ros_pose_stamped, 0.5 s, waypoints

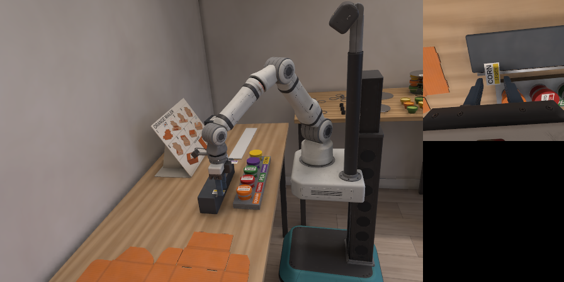R 394 473 90, 0 0 -100, 2 -100 0, 40. Base. Camera 47 1439 730, 32 -86 -39, -95 -29 -13
pose: {position: {x: 0.3940, y: 0.4735, z: 0.0899}, orientation: {x: 1.000, y: 0.009, z: 0.001, w: 0.001}}
gripper: {position: 0.0398}
base: {forward: 0.0000, left: 0.0000, turn_left: 0.000}

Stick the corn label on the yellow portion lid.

pose: {position: {x: 0.3942, y: 0.4737, z: 0.0843}, orientation: {x: 1.000, y: 0.009, z: 0.002, w: 0.001}}
gripper: {position: 0.0248}
